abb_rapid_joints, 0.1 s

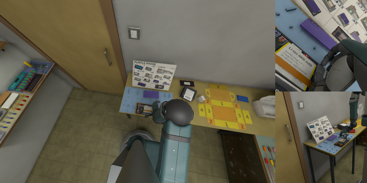R joints -90 64 118 -42 0, 40 473 22, 0 6 -100, 0 100 6, 12, tips 17 28 104, 17 68 108, 6 43 74. Torso joints 802. Base. Head 100 66. Camera -71 230 909, -7 40 -91, 98 18 0
MoveAbsJ [-90.5,64.2,117.7,-42.4,0.3], vmax, fine, tool0;
g_MoveTo 12.2;
Set_thumb [17.4,28.3,103.5];
Set_index [17.1,67.7,108.3];
Set_middle [6.2,43.2,74.0];
Set_torso [801.9];
Set_base [0.0,0.0,0.0];
Set_head [100.4,65.9];

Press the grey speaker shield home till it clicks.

MoveAbsJ [-90.6,65.4,117.0,-43.2,0.4], vmax, fine, tool0;
g_MoveTo 15.9;
Set_thumb [17.4,24.3,108.5];
Set_index [17.0,67.6,108.2];
Set_middle [6.2,43.2,74.2];
Set_base [0.2,0.0,0.0];
Set_head [100.2,65.9];
